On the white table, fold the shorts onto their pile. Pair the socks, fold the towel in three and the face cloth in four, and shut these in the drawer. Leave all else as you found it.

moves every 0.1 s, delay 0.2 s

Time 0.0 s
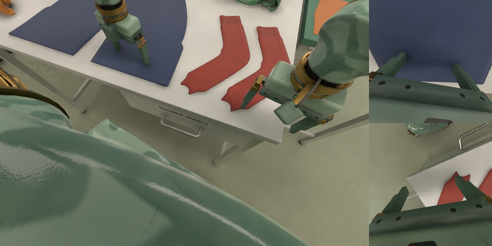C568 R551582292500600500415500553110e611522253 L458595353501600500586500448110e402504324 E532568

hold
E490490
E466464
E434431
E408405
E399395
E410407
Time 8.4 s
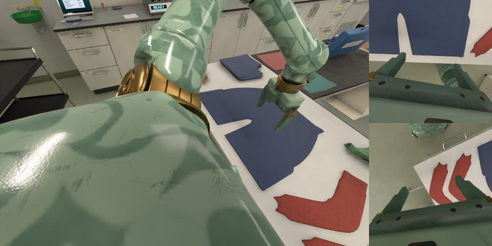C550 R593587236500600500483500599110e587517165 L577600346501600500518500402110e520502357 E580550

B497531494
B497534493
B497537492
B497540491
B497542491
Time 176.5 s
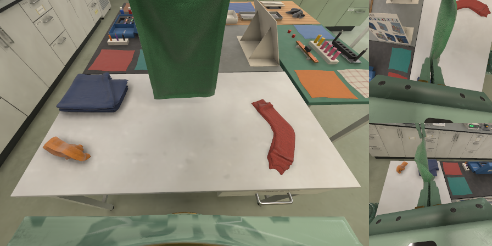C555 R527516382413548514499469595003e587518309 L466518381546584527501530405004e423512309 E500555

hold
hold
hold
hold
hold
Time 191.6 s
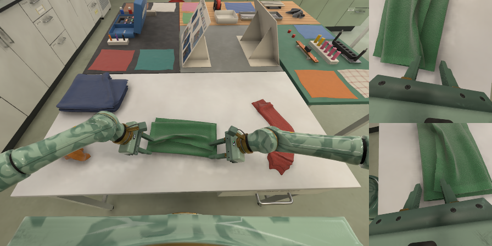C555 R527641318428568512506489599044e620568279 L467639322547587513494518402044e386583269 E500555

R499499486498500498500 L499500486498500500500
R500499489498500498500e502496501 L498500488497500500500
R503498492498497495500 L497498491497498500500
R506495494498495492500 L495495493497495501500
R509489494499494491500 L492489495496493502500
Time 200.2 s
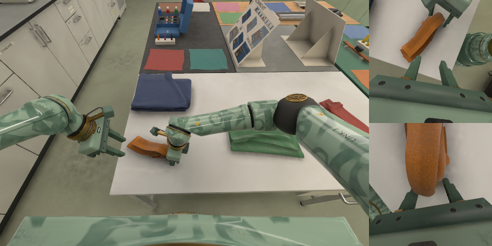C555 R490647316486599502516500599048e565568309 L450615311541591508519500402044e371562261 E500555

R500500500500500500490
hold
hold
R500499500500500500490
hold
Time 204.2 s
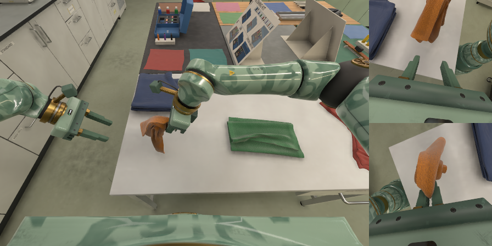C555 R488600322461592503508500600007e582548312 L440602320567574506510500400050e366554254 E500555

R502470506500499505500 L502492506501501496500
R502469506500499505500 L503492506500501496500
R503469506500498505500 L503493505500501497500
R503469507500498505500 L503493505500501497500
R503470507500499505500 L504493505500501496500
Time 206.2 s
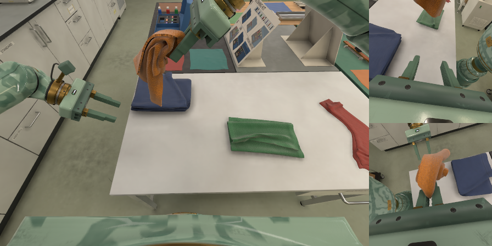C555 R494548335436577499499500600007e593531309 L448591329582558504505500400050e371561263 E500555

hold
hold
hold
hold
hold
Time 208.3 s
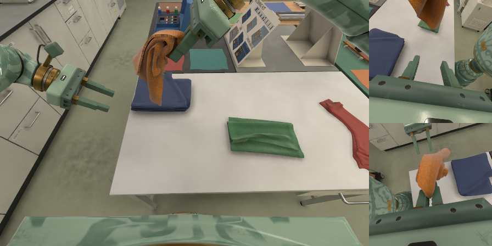C555 R494548335436577499499500600007e593531309 L446579332582558504505500400050e371558264 E500555

L495466508
L495467508
L495467508
L495469507
L497481504
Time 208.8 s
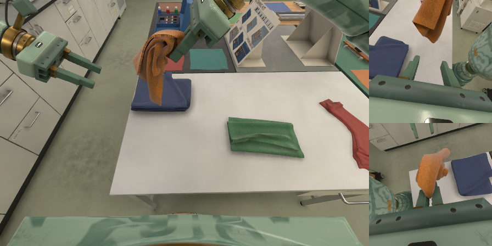C555 R494548335436577499499500600007e593531309 L443559337582558504505500400050e372552271 E500555

L499493501
hold
hold
R504499503500507500500 L503503504503497497497
R507499508500513500500 L506506509506494494496
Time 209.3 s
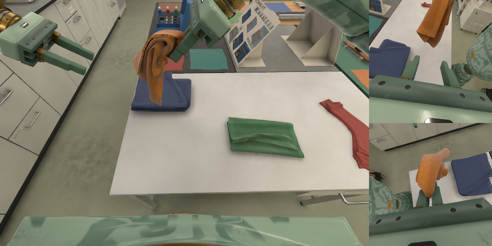C555 R494548335436577499499500600007e593531309 L442554338582557504505500400050e373550273 E500555

R508499509500515500500 L508506510507493493500
R508500508500515500500 L508505510507492494497
R507500508500515501500 L510505510507492494500
R507499508500515500500 L511504509508493493500e498507491
R507499507500515500500 L513504509508493493500
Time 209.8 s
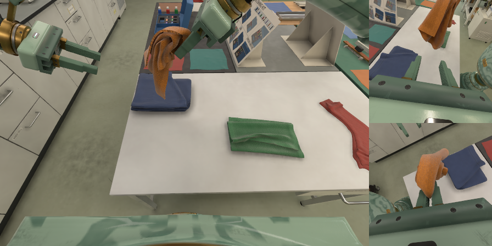C555 R498548340438576517526500597007e597530307 L446557344586547521518511402043e372555269 E500555

R506499507500515500500 L513504509507492493496
R507500507500516500490 L514504509507492493500
R507500506500516500500 L515504509507493493500
R506499505500515500500 L517503508507493493500
R505499505500515500500 L517503508507493494495
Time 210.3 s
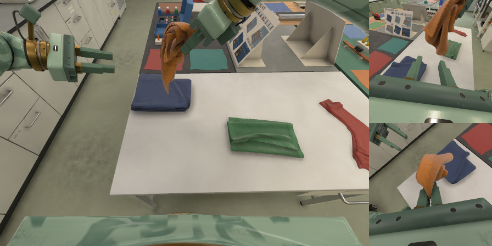C555 R502548344445576534553500585005e599528306 L454560349587531538533521408039e372561266 E500555

R505499505500515500500 L517502508507492494500
R505500504500515499500 L517503507507492493500
R504500503500516499500 L518502507507493493500
R504499503500516500500 L518502507507493493496
R503499502500515500500 L519502507507492493500
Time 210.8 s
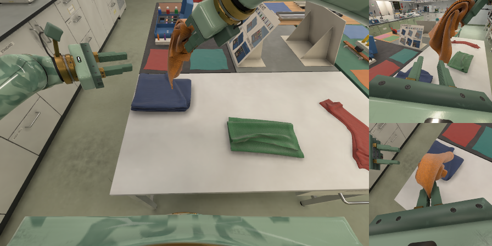C555 R504548346456577546572500569005e597525306 L462562353584516552547527416034e375568266 E500555

R503500501500514500500 L519501506507492493500
R502500501501509500500 L521500505508492493500
R501499500 L523500505509491492497
R500499500500501500500 L525499506509490492500
L526499507509490492500
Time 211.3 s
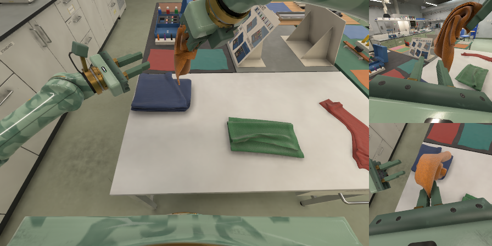C555 R506548348467576556586500551005e594521307 L475562357575494565564530429027e386583269 E500555

L527500506509490492500
L526500505509490492500
R501500499 L517500502505493495500
hold
hold
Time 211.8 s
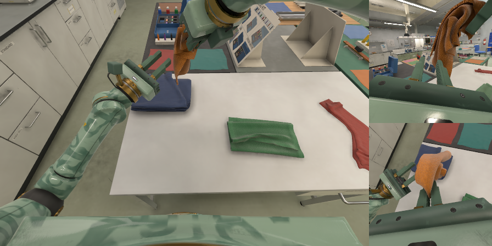C555 R506548348467576556586500551005e594521307 L487562360562475574578529445027e413604265 E500555

L499499500
hold
hold
hold
hold
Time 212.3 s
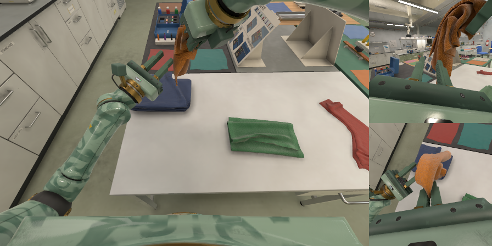C555 R506548348467576556586500551005e594521307 L487562360561475575579529446027e417606264 E500555

hold
hold
hold
hold
hold
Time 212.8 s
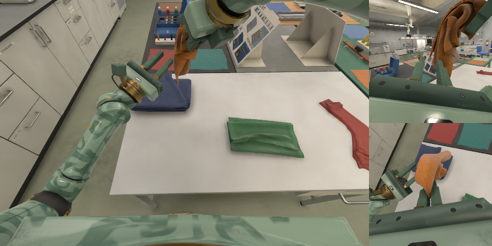C555 R506548348467576556586500551005e594521307 L487562360561475575579529446027e417606264 E500555

hold
hold
hold
hold
hold
hold
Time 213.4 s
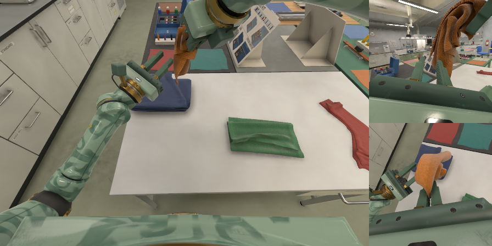C555 R506548348467576556586500551005e594521307 L487562360561475575579529446027e417606264 E500555

L502499505
L505498511
L507497512
L507497511
L506497511
L505497510
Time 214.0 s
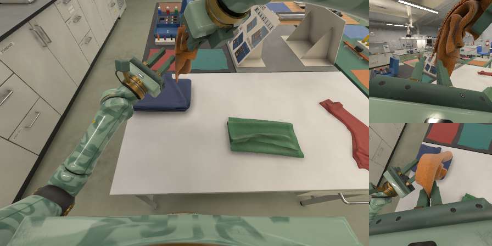C555 R506548348467576556586500551005e594521307 L489562364561475575579529446027e419605268 E500555

L506497509
L507497509
L507497509
L506497508
L506497507
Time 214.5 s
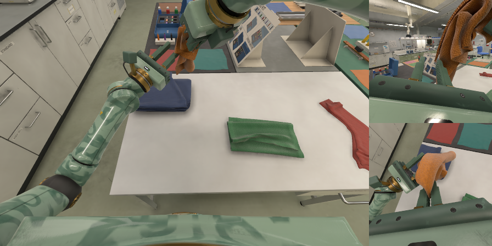C555 R506548348467576556586500551005e594521307 L493560370561475575579529446027e423603275 E500555

L506497507
L507496506
L507497506
L504498503
hold
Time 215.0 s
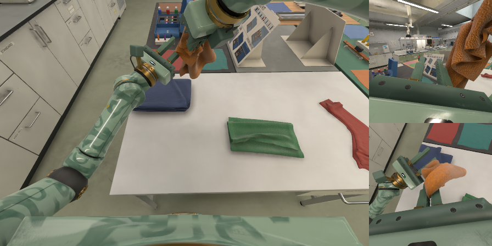C555 R506548348467576556586500551005e594521307 L497558375561475575579529446027e426601279 E500555

hold
hold
hold
hold
hold
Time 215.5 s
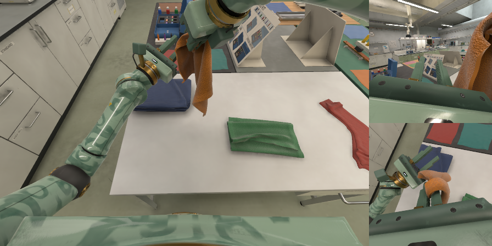C555 R506548348467576556586500551005e594521307 L497558375561475575579529446027e427601279 E500555

hold
hold
hold
hold
hold
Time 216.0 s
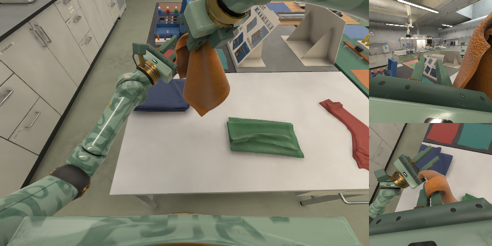C555 R506548348467576556586500551005e594521307 L497558375561475575579529446027e427601279 E500555

hold
hold
hold
hold
hold
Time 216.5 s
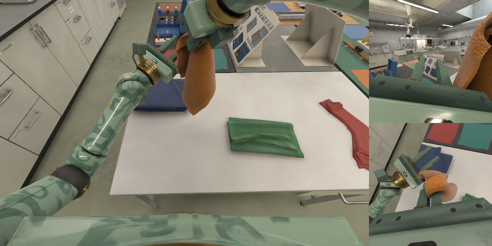C555 R506548348467576556586500551005e594521307 L497558375561475575579529446027e427601279 E500555

hold
hold
hold
hold
hold
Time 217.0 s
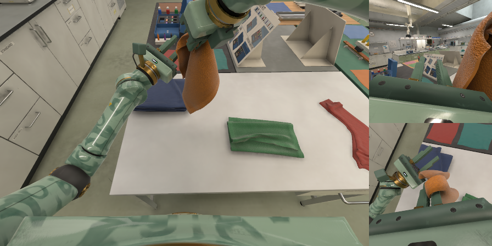C555 R506548348467576556586500551005e594521307 L497558375561475575579529446027e426601279 E500555

hold
hold
hold
hold
hold
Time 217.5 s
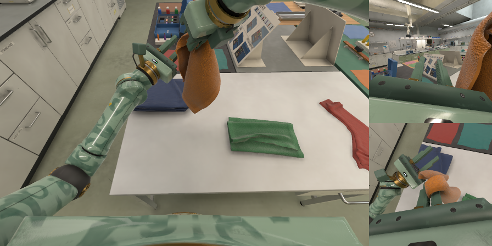C555 R506548348467576556586500551005e594521307 L497558375561475575579529446027e426601279 E500555

hold
hold
hold
hold
hold
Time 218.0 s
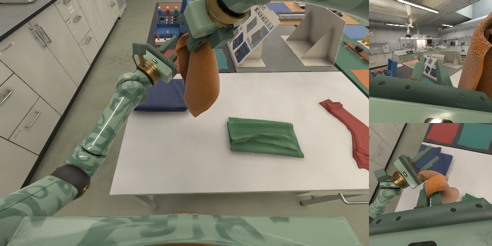C555 R506548348467576556586500551005e594521307 L497558375561475575579529446027e427601279 E500555

hold
hold
hold
hold
hold
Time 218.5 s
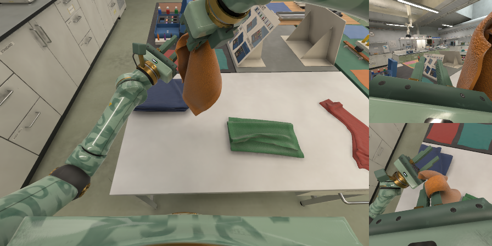C555 R506548348467576556586500551005e594521307 L497558375561475575579529446027e427601279 E500555

hold
hold
hold
hold
hold
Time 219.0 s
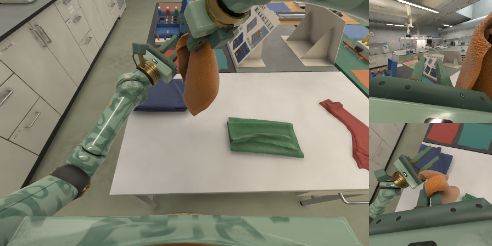C555 R506548348467576556586500551005e594521307 L497558375561475575579529446027e427601279 E500555

hold
R500499499500496500500 L489501493498503503503
R501499498500493500500 L478503487495506505506
R500499498500492500500 L474504485493507506500
R499499498500491500500 L475504485493508507504
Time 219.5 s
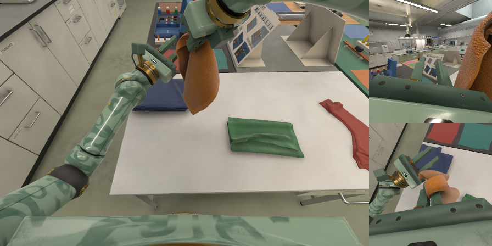C555 R506548347466576555585500553005e594522307 L495559374563477574577530444030e423601279 E500555

R500500499500491500500 L477505485494508507500
R500500498500492500500 L477506485494508506503
R500499497500492500500 L478506484493508506500
R499499497500490500500 L479506484493508507500e459456496
R499500497500488500500 L480507485492508508500e466457495
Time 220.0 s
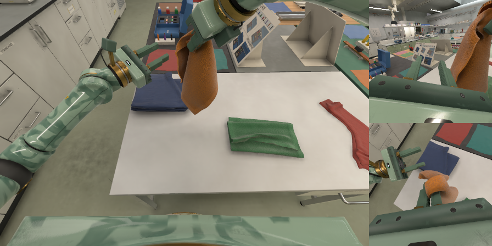C555 R506548347458577549576500565005e598524306 L482562366574493566565530430040e395586278 E500555

R499500497500486500500 L480508486491509509503e474464494
R498499497500485500500 L480509485491510509500e482478491
R497499496500485501500 L482509484491510508500
R496500496500486501500 L482509484491510508500
R497500496500486500500 L482510484491510509503
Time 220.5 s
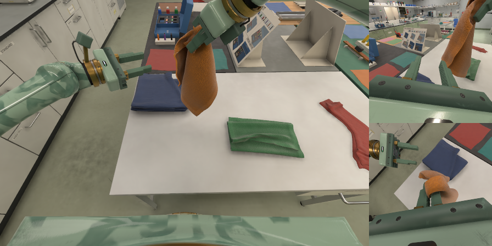C555 R505548345447577536556500583005e600528305 L470567357584517552547526416043e377565273 E500555

R497499496500485500500 L483511485491510509500
R496499495500485500500 L483512485491510509500
R495500495500485500500 L483512485491510509500
R495500495500485500500 L483513485491509508503
R495500495500485500500 L484513485491510508500
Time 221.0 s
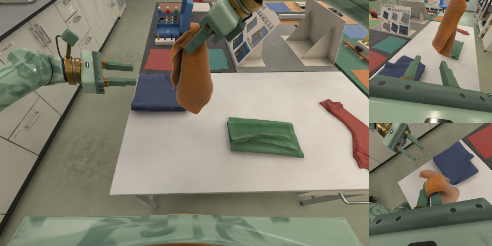C555 R503548343439577520531500595005e599530306 L461573349587538531527517405046e374560271 E500555

R495500495500485500500 L485514485491510509500
R495499495500485500500 L485514485491510509500
R495499494500487500500 L486513486492509508500
R497499496501492500500 L492508492495505505500
R499500498 L498502497
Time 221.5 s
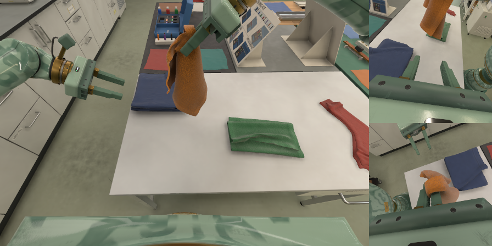C555 R500548341436577503506501600005e596531307 L453580341584553510509504401049e374557271 E500555

hold
hold
hold
hold
hold
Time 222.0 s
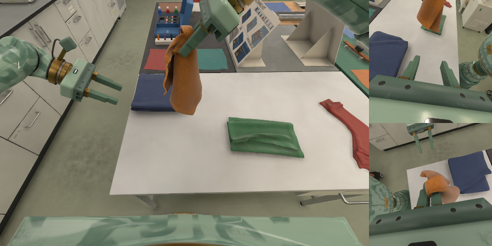C555 R499548340436577500499500600005e595531308 L451582339582557504505500400049e374557272 E500555

hold
hold
hold
hold
hold
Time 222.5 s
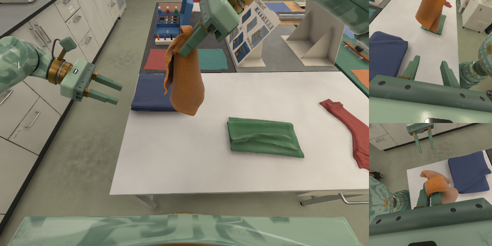C555 R499548340436577500499500600005e595531308 L451582339582557504505500400049e374557272 E500555

hold
hold
hold
hold
hold
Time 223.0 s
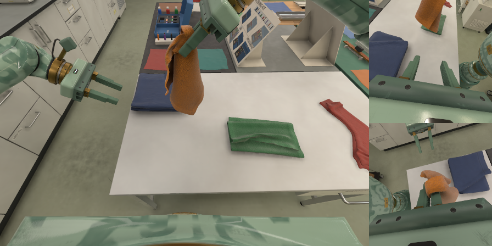C555 R499548340436577500499500600005e595531308 L451582339582557504505500400049e374557272 E500555

hold
hold
hold
hold
hold
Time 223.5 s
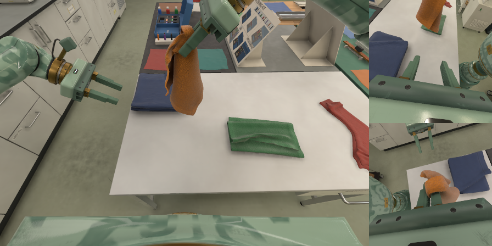C555 R499548340436577500499500600005e595531308 L451582339582557504505500400049e374557272 E500555

hold
hold
hold
hold
hold
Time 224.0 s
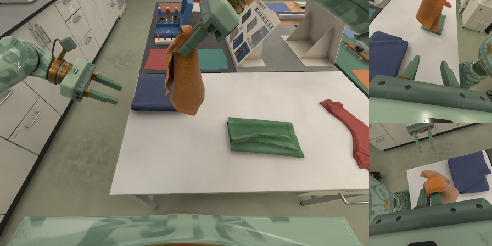C555 R499548340436577500499500600005e595531308 L451582339582557504505500400049e374557272 E500555

hold
hold
hold
hold
hold
